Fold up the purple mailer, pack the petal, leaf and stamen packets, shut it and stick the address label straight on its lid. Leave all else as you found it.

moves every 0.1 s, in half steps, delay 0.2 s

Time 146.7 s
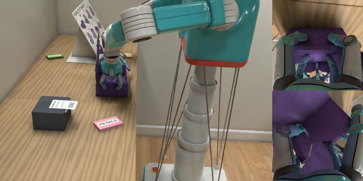C526 R478644598504564423502423436073t500461622i584500618m500548623r428500623e524590690 L483640551498597524434517427060t500537623i537500623m500463623r463500623e505554477

L500504503479500499500t500499501
Lm500501500
hold
Lt500499500
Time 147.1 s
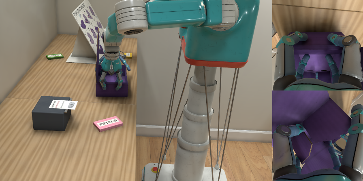C526 R478644598504564423502423436074t500461622i584500618m500548623r428500623e524590690 L483641551499600508434506425060t500537624i537500623m500463623r463500623e501553485

L502500499t500498499i495500500m500505500r504500500
L500504497r505500500
L501508494498500501500i495500500
L501508494500500503500i501500500m500506500r505500500
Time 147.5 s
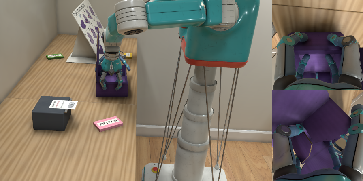C526 R478644598504564423502423436074t500461622i584500618m500548623r428500623e524590690 L483641551499600509434506425057t500535623i535500623m500464623r466500623e501554485

L501508494500498503500t500499500i498500499m500502499r501500500
L499510493498498504500t500494499i491500498m500510498r508500498
L498512491
L499516488497500502500i492500498m500509498
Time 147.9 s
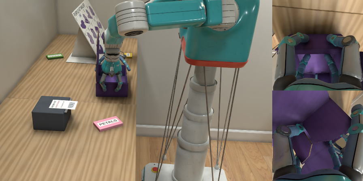C526 R478644598504564423502423436074t500461622i584500618m500548623r428500623e524591690 L483643550497600509434504425054t500533623i531500623m500466623r468500623e501554485

L499518486
L499520483494500502500
L499522483494498502500
L499522483501498502500
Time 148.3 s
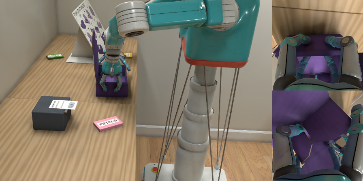C526 R478644598504564423503423437074t500461622i584500618m500548623r428500623e524591690 L482643550495599509434503425050t500530622i528500622m500466622r469500622e502555484

L500520480511498501500
L500518480514500502500
Rt500497501i502500498 L500516480513500500500
Rt500496502i505500496 L500512484514498499500
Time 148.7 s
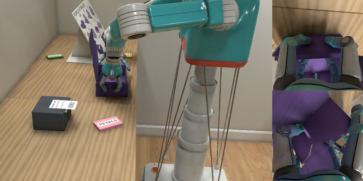C526 R478644598504564423503423437074t500461622i583500618m500548623r428500623e524591690 L482644549493598519434509426050t500529622i527500621m500466622r469500622e504556479

Rt500495502 L500510484514498499500
Rt500491502i502500498r509500503 L500510487508498501500t500499499i496500499m500510498r508500498
R503506500t500487502i500500501 L500508490500498500500t500498499i494500499m500512497r509500498
Rt500484501i499500501r508500502 L501508494483498498500t500497499i493500498m500513497r511500497
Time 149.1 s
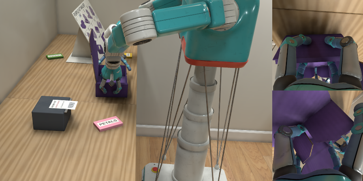C526 R478645598504564423503423436072t500463623i587500615m500548623r428500623e524591690 L482645549492595530433517427049t500529622i527500621m500466623r468500622e507558474

Rt500481500 L500510497469498496500t500497499i492500497m500514496r512500496e473486549
L500512497463498496500t500496499i490500497m500516496r513500496
L502514496463498496500i489500496m500517495r514500496
L502512493475498497500t500495498i488500495m500517495r515500496
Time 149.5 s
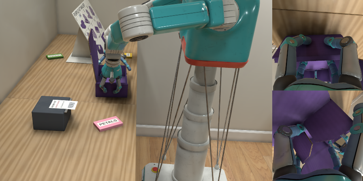C526 R478644598504564423502423436073t500462623i586500616m500548623r429500623e524591690 L482645549494599514434507425046t500527621i527500622m500468622r470500621e503555482

L501512492t500494498i487500495m500518495r515500496
Lt500493498i486500495m500518495r516500496
Lt500493498i485500494m500519494r517500495
Lt500493497i485500494m500518494r517500494
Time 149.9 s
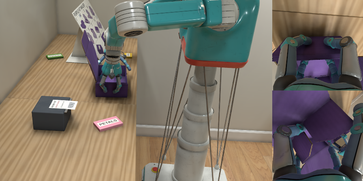C526 R478644598504564423502423436073t500461623i586500616m500548623r429500622e524591690 L482645549494600505434500425041t500526621i525500621m500471621r473500621e501555486

Lt500490497i485500494m500515494r516500494
Lt500491497i485500494m500513495r513500495
L498496501503500500500t500491497i484500493m500512495r513500494
L498496501506500501500i483500492m500512495r512500494
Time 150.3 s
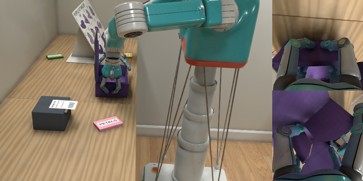C526 R478644598504564423502423436073t500461623i586500616m500548623r429500623e524591690 L482647548495600503435499424014t500515618i515500618m500488617r488500617e501556487

L501496502507500502500t500494497i482500490m500513493r513500492
L501496502507500502500t500493497i481500489m500514492r514500491
L500496503508500501500i480500488m500515490r515500490
L500496503t500492496i479500487m500516489r516500489
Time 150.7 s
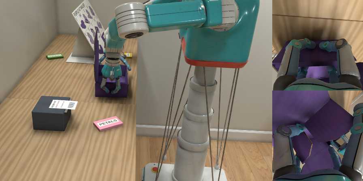C526 R478644598504564423502423436073t500461623i586500616m500548623r429500623e524591690 L482647547494600507434502425012t500514618i515500619m500489618r488500618e502556484

L501496502506500501500i478500486m500517488r517500488
L501494502508500501500t500492495i477500485r518500488
L500494500508500501500
L498496501508500501500
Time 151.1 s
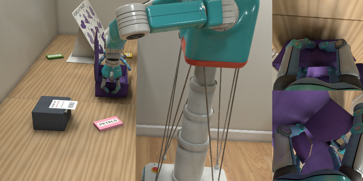C526 R478644598504564423502423436073t500461623i586500616m500548623r429500623e524591690 L482646547494599512434505425011t500513618i515500619m500489618r488500618e503556482

L498496501508498501500t500493496r518499488
L500496500508498501500i478499486
L500496500507500502500i478499486m500518487r518499487
L500496500507500502500i478499486r518499487
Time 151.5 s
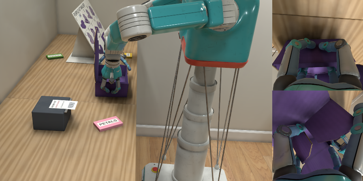C526 R478644598503564423502423436073t500461623i586500616m500548623r429500623e524591690 L482646547494598516434509425011t500513618i515500619m500488618r488500618e504557480

L500496500508498501500i478499486r519499487
L500496500508498501500i478499486r519499487
L500494500508498501500i478499486r519499486
L500494500508498501500t500494497i478499486r519499486
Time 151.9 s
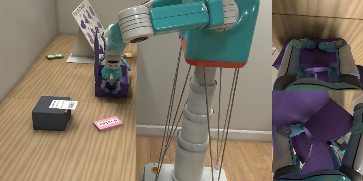C526 R478644598504564423502423436073t500461623i586500616m500548623r429500623e524591690 L482646547494598521434511426011t500513618i515500619m500488618r488500619e505557477

L500496500508500501500i478498486m501519486r519498486
L500496500508500501500i478498486m501519486r519498486
L500496500510498503500i478498486m501520485r519498485
L500496500510498503500i478498486m501520485r520498485
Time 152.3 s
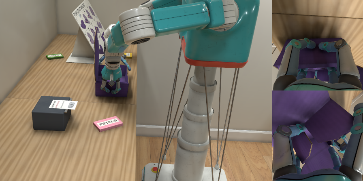C526 R478644598503564423502423436073t500461623i587500616m500548623r429500622e524591690 L482646547494597525433514427011t500513618i515500619m500488619r488500619e506557475

L500496500508498501500i478498486m501520485r520498485
L498494501508498501500i478498486r520498485
L498494501508498501500i478498486m501520484r520498484
L500496500510498500500t500495498i478497487m501521484r521497484
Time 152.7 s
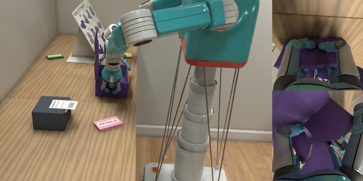C526 R478644598504564423502423436073t500461623i587500616m500548623r429500622e524591690 L482646547493595529433517427012t500513618i516500619m500487619r487500619e507558473

L500496500511500501500i478497487m501521484r520497485
Li478497487m501521484r520497485
L500494500506498501500i478497487m501521483r520497484
Li478497487m501521483r521497484
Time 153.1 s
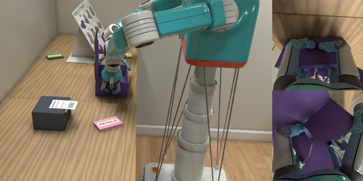C526 R478644598503564423502423436073t500461623i587500615m500548623r429500622e524591690 L482645547493594533433520429012t500513618i516500619m500487619r487500620e508559472

L500496500i478497487m501521483r521497484
Lt500496498i478496487m501521483r521496484
L500496500502498499500i478496487r521496483
L498498501500498500500i478496487m501522482r521496483
L498498501497498500500t500496499i478496488m501522482r521496484
L498496501497498500500t500497499i478496488m501522482r522496483
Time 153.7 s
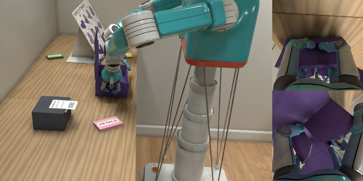C526 R478644598503564423502423437073t500461623i587500615m500548623r429500622e524591690 L482645547493594533433520428012t500513618i516500619m500487619r487500620e508559472

L498496501497498500500i478496488m501522482r522496483
L500498500497498500500i478496488m501522482r522496483
L500498500496498501500i478496487m501522481r522496482
L501498502496498501500t500497499i478496487m501522481r521496482
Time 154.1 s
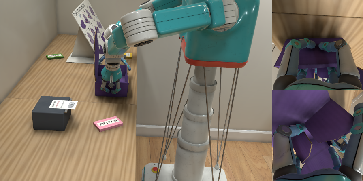C526 R478644598503564423502423436073t500461623i587500615m500548623r429500622e524591690 L482645547493596528433517427012t500513618i516500619m500487619r487500619e507558474

L500498500497498500500i478496488m501522482r521496483
L498498501497498500500i478495487m501522482r521496483
L498496501497498500500i478495488m501522482r521496484
L500496500497498500500t500497499i478495488m501522482r520496484
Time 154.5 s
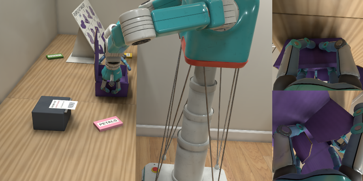C526 R478644598503564423502423436073t500461623i587500615m500548623r429500622e524591690 L482646547493597524434514426011t500513618i516500619m500488619r488500619e506558476

L500498500496498501500i478495488m501522482r520496484
L500498500496500501500i478495487m501522482r520496484
L498498501497498500500i478495487m501522482r520496484
L498498501497498500500i478495487m501522482r520496484
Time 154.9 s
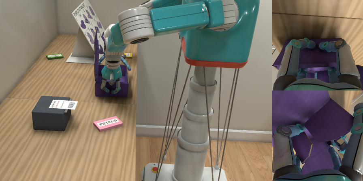C526 R478644598503564423502423436073t500461622i587500615m500548623r429500622e524591690 L482646548493598519434510426011t500513619i515500619m500488618r488500618e504557478

L501496502496498501500i478495487m501522482r520495484
L501496502496498501500t500497499i478495487m501521482r519495485
L501498502496500498500i478495487m501521483r519495485e494492512
L498498501496498498500i478495487m501521483r519495485
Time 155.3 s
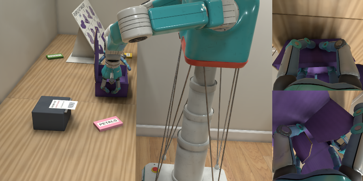C526 R478644598503564423502423436073t500461622i587500615m500548623r429500622e524591690 L482646548493599515434507425011t500513619i515500619m500489618r489500618e503557480

L498498501496498501500i478495487m501521483r519495486
L501498502496498501500i478495487m501521483r519495486
L501498502496500501500i478495487m501521483r519495486
L501498502494500499500i478495487m501521483r519495486
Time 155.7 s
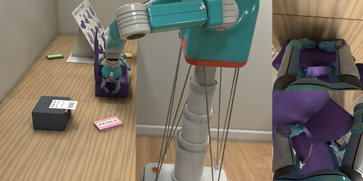C526 R478644598503564423502423436074t500461622i587500615m500548623r429500622e524590690 L482646548494599510434504425011t500514619i515500619m500489618r489500618e502556483

L501498502494498499500i477495485m501521483r519495486
L501498502494498499500i477495485m501521483r518495486
Lt500490493i478500486m500516489r516500489
L500498500497500500500
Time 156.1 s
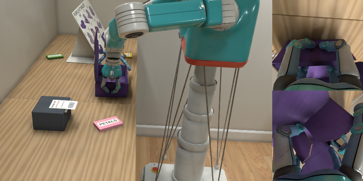C526 R478644598503564423502423436074t500461622i587500615m500548623r429500622e524590690 L482646548494600505434500425011t500514619i515500620m500489618r489500618e501556486

L500500500497500500500
Lt500492495m500515490
L500498500i480500487r515500490
Lt500491494i478500486m500516489r517500489
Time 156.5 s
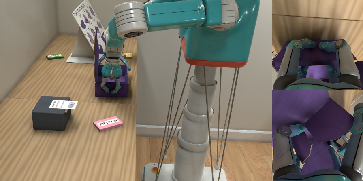C526 R478644598503564423502423436074t500461622i587500615m500548623r429500622e524590690 L482646548494600503434499425011t500514618i515500620m500489618r489500618e501556487

Rt500497501i503500498r491500496 Lt500495497i483500490m500511493r511500493
Rt500496501r487500494 Lt500497498i486500492m500508495r508500495
Rt500495501r487500493
Rt500491501r490500494
Rt500487502r497500499 Li487500493r509500495
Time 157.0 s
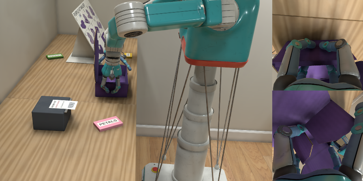C526 R478645598504564423503423436071t500463622i589500614m500548623r419500618e524590690 L482646548494600503434499425012t500514618i515500620m500489618r489500618e501556487

Rt500484502r500500501
Rt500481501r502500502
Rt500479500
Rt500478500r502500501
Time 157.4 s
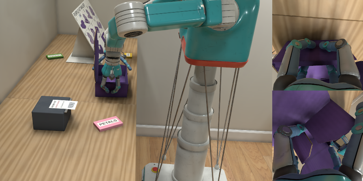C526 R478644598503564423503423436073t500461623i589500614m500548623r415500617e524590690 L482646548494600503434499425012t500514618i515500620m500489618r488500618e501556487

Rt500478500
Rt500479499
Rt500480499
Rt500481499
R501510507t500483500 Lt500497499
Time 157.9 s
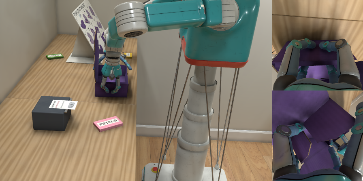C526 R478644598503564423503423436076t500459622i589500614m500548623r417500618e524590690 L482646548494600503434499425012t500514618i515500620m500489618r488500618e501556487

R495502517502496499500t500485501
R491490530t500486502
R494478548t500489502
R504468560500504500500t500496501 Lt500497498
R510460568500514500500t500504500
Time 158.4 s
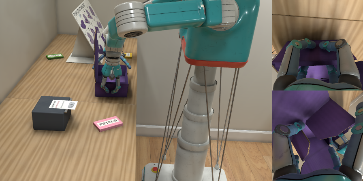C526 R477642602505564423504423436083t500452624i589500614m500548623r417500618e524588693 L482646548495600503434499425012t500514619i515500620m500489618r488500618e501556487

R522452567504518505500
R544446549515506519500
R563442525526490530500
R564438491535474538500
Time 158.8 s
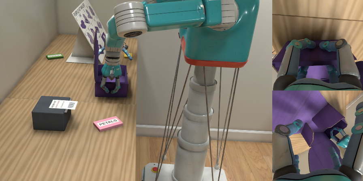C526 R480633616496566425501425434082t500453624i589500614m500548623r417500618e532578708 L482646548495600503434499425012t500514619i515500620m500489618r488500618e501556487

R552440469536466540500
R529452459529466533500 Lm499509495
R512468463520472522500 Lm499509495
R502486480510486510500 L501498502t500497499m499509495
